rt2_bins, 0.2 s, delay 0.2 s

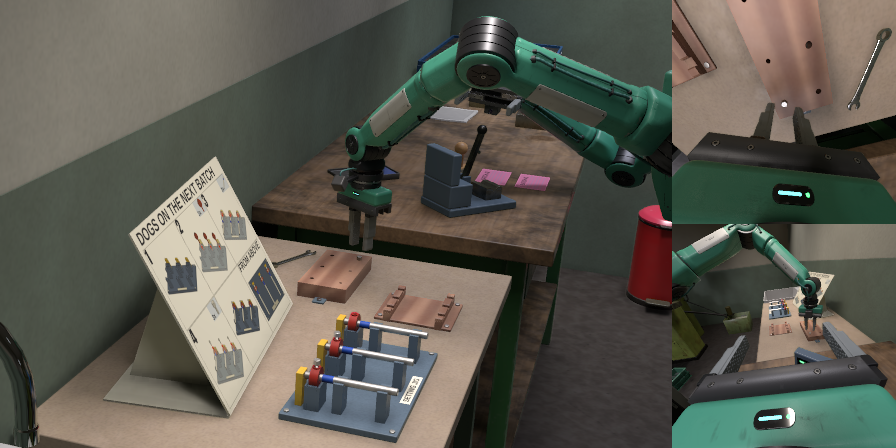R 591 -10 296, -19 98 -7, 98 19 7, 110. L 636 408 69, 1 0 -100, 98 -22 0, 28. Base. Camera -426 2154 812, 51 -79 -33, -83 -56 6

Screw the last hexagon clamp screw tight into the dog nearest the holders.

0 128 128 128 128 128 128 0 128 128 126 128 128 128 189 128 128 128
